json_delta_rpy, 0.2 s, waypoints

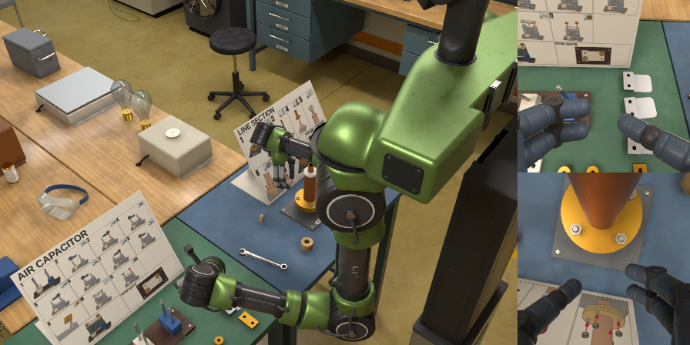R 584 -229 983, -26 -2 -96, -27 96 5, 43, tips 0 -31 145, 12 29 146, -12 30 146. L 470 317 1087, 65 -5 -76, -9 -100 -1, 23, tips 0 21 129, 12 -20 131, -12 -20 130. Base. Camera -252 811 2200, 51 -55 -66, -75 -66 -4

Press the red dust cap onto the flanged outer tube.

{"right": {"position": {"x": -2.2, "y": -105.9, "z": -4.6}, "rotation": {"roll": 2.8, "pitch": -6.6, "yaw": 1.2}, "grip": 0.35, "thumb": {"thumb_x": 0.0, "thumb_y": -0.8, "thumb_z": 1.0}, "index": {"index_x": 0.0, "index_y": 0.6, "index_z": 0.5}, "middle": {"middle_x": 0.0, "middle_y": -0.2, "middle_z": 0.5}}, "left": {"position": {"x": -0.2, "y": 0.4, "z": 0.0}, "thumb": {"thumb_x": 0.0, "thumb_y": -0.6, "thumb_z": -0.1}, "index": {"index_x": 0.0, "index_y": 0.3, "index_z": -0.2}, "middle": {"middle_x": 0.0, "middle_y": 0.5, "middle_z": 0.4}}, "base": {"forward": 0.1, "left": 0.7, "turn_left": 0.0}}
